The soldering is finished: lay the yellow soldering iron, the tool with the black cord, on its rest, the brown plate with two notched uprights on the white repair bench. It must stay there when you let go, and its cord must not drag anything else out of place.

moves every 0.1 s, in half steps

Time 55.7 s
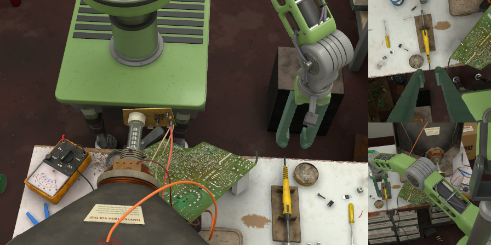C558 R565776411501600502400500506030e515648478

done
